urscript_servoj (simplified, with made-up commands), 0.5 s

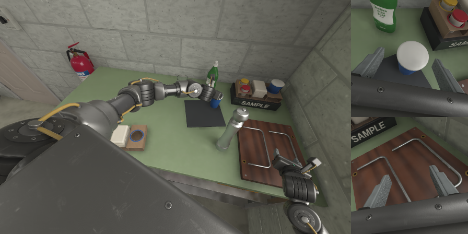R joints 12 33 -42 112 28 -55 -152, 583 -273 121, 87 -5 -48, -5 -100 0, 71. L joints 62 23 -76 71 -19 -46 -91, 782 165 156, 81 -5 -58, -6 -100 0, 89. Torso joints 908. Base. Head 32 52. Camera 114 39 713, 52 33 -79, 53 -85 0
right: servoj([0.2092, 0.5747, -0.7301, 1.9538, 0.4874, -0.9650, -2.6447])
right: rq_move(90)
left: servoj([1.0786, 0.3981, -1.3234, 1.2345, -0.3296, -0.7996, -1.5844])
left: rq_move(48)
set_torso([0.908])
set_base([0.000, 0.000, 0.0000])
set_head([0.5586, 0.9066])

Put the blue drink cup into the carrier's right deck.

right: servoj([0.2091, 0.5762, -0.7282, 1.9521, 0.4809, -0.9629, -2.6382])
right: rq_move(89)
left: servoj([1.0943, 0.3397, -1.3312, 1.1492, -0.3125, -0.7845, -1.5957])
set_base([0.000, 0.000, 0.0003])
set_head([0.5561, 0.9065])
